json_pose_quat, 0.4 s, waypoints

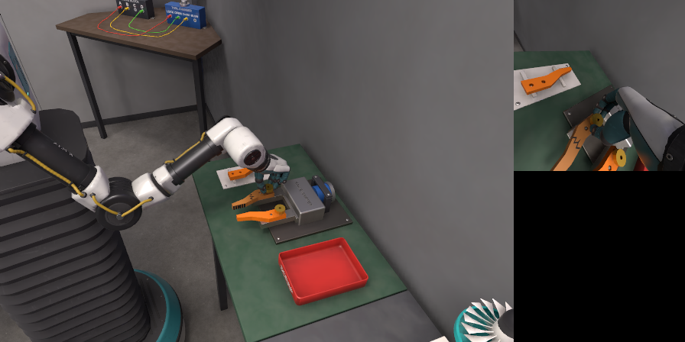R 558 -268 77, 0 -1 -100, 95 32 -1, 19, tips 16 30 124, 23 63 125, 5 63 125, -10 42 56, -22 42 51. Base. Camera 180 -894 751, 37 67 -65, 88 -47 1
{"arm": {"position": [0.558, -0.268, 0.077], "rotation": [0.004, 0.583, 0.813, -0.006], "gripper": 0.019, "thumb": [0.016, 0.030, 0.124], "index": [0.023, 0.063, 0.125], "middle": [0.005, 0.063, 0.125], "ring": [-0.010, 0.042, 0.056], "little": [-0.022, 0.042, 0.051]}, "base": [0.000, 0.000, 0.000]}

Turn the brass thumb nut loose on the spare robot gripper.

{"arm": {"position": [0.560, -0.269, 0.077], "rotation": [-0.002, 0.177, 0.984, -0.004], "gripper": 0.004, "thumb": [0.018, 0.059, 0.112], "index": [0.021, 0.049, 0.120], "middle": [0.005, 0.050, 0.119], "ring": [-0.011, 0.042, 0.056], "little": [-0.021, 0.042, 0.051]}}
